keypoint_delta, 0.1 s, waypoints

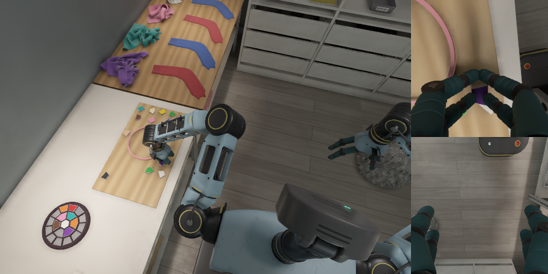R 506 700 337, 0 100 0, -96 0 28, 112, tips 19 -66 131, 19 66 131, -19 66 131, -19 -66 131. L -165 951 448, 5 99 9, 88 0 -48, 0, tips 19 5 129, 19 -7 129, -19 -12 130, -19 12 129. Base. Camera 1791, 2 86 50, 100 -2 0

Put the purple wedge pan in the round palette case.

R500500500500500500500500500 L458484463505500493500500503t500492497i500512495m500513495r500487495 B500500500
